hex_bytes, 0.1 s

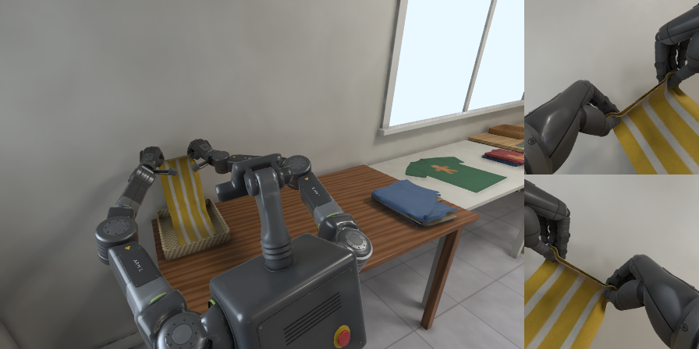R -336 396 1119, -58 52 62, -36 -85 38, 0, tips 15 40 123, 22 51 126, 3 48 125, -13 47 121, -28 49 110. L -453 395 1067, -11 53 84, 7 85 -52, 0, tips 16 -38 124, 21 -51 126, 5 -47 124, -13 -47 122, -27 -49 110. Base. Camera 701, -2 41 91, 100 5 0

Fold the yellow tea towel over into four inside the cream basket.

7F27BA83B816801803FF780080080080080080080080080080080080080080080080B8458437EB8017FEFFD800800800800800800800800800800800800800800800800800800
